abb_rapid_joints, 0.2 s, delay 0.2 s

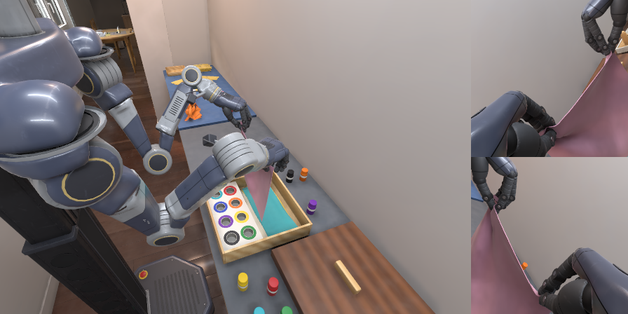R joints -30 23 39 123 22 -97 -33, 470 -130 340, 28 18 -94, 80 49 33, 0, tips 15 41 125, 22 49 125, 9 52 127, -12 47 121, -27 49 110. L joints -37 29 44 118 19 -98 -39, 482 86 341, 26 -20 -95, -74 59 -32, 0, tips 14 -50 121, 22 -57 127, 4 -55 125, -13 -48 122, -27 -50 109. Torso joints 722. Base. Camera 211 -530 750, 29 72 -63, 93 -38 -1
T_ROB_R: MoveAbsJ [-29.5,23.0,39.5,123.0,22.0,-96.6,-33.5], vmax, fine, tool0;
T_ROB_R: g_MoveTo 0.0;
T_ROB_R: Set_thumb [15.2,41.1,124.7];
T_ROB_R: Set_index [21.7,49.0,125.2];
T_ROB_R: Set_middle [8.9,52.0,127.0];
T_ROB_R: Set_ring [-12.3,46.8,121.4];
T_ROB_R: Set_little [-27.2,49.2,109.7];
T_ROB_L: MoveAbsJ [-37.4,28.9,44.1,117.9,19.1,-97.5,-38.9], vmax, fine, tool0;
T_ROB_L: g_MoveTo 0.0;
T_ROB_L: Set_thumb [14.5,-50.0,120.6];
T_ROB_L: Set_index [21.5,-57.4,126.6];
T_ROB_L: Set_middle [3.8,-55.1,125.4];
T_ROB_L: Set_ring [-12.7,-48.3,121.9];
T_ROB_L: Set_little [-27.4,-50.3,109.2];
Set_torso [722.3];
Set_base [0.0,0.0,0.0];

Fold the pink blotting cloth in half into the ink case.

T_ROB_R: MoveAbsJ [-29.7,23.1,39.3,122.9,21.6,-96.6,-33.3], vmax, fine, tool0;
T_ROB_R: Set_thumb [19.9,79.4,103.1];
T_ROB_R: Set_index [18.5,27.4,114.4];
T_ROB_R: Set_middle [4.6,37.7,119.2];
T_ROB_R: Set_ring [-12.6,46.8,121.6];
T_ROB_R: Set_little [-27.2,49.7,109.6];
T_ROB_L: MoveAbsJ [-37.2,28.9,44.3,117.8,19.3,-97.7,-39.2], vmax, fine, tool0;
T_ROB_L: Set_thumb [16.8,-56.0,118.2];
T_ROB_L: Set_index [20.0,-43.9,121.4];
T_ROB_L: Set_middle [4.0,-50.2,122.7];
T_ROB_L: Set_ring [-12.7,-48.2,121.9];
T_ROB_L: Set_little [-27.5,-50.3,109.2];
Set_base [-1.0,-25.7,0.0];
